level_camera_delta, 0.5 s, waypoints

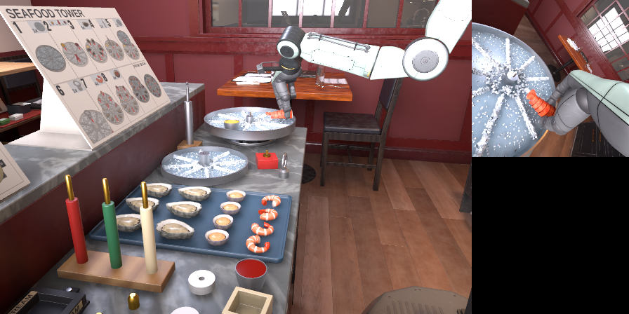R 163 307 1221, 17 98 3, -11 -1 99, 18, tips 19 29 148, 21 78 151, 8 53 79, -13 51 70. Base. Camera 404, 0 36 93, 100 0 0

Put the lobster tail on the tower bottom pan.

R502506500500502500484t501505499i501495499m499500503r500499501
